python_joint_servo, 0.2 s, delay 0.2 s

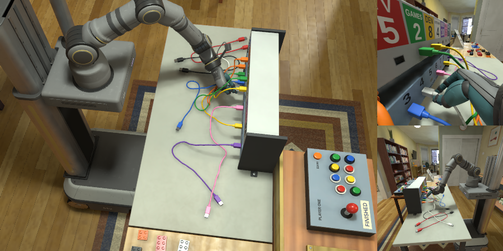R joints -16 55 9 96 87 -58 23, 568 61 85, 72 -1 -69, -1 -100 1, 0, tips 10 32 104, 14 45 106, 6 38 53. Torso joints 583. Base. Camera 491 -824 1262, -6 51 -86, 99 12 0
arm.servo_j([-0.283, 0.952, 0.163, 1.683, 1.523, -1.004, 0.401])
arm.gripper.move(0.000)
arm.move_thumb(0.010, 0.032, 0.104)
arm.move_index(0.014, 0.045, 0.106)
arm.move_middle(0.006, 0.038, 0.053)
torso.move(0.583)
base.move(0.000, 0.000, 0.000)

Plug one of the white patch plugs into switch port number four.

arm.servo_j([-0.289, 0.928, 0.162, 1.724, 1.506, -1.006, 0.432])
arm.gripper.move(0.018)
arm.move_thumb(0.013, 0.018, 0.105)
arm.move_index(0.012, 0.061, 0.105)
arm.move_middle(0.005, 0.036, 0.062)
base.move(0.001, 0.000, 0.000)
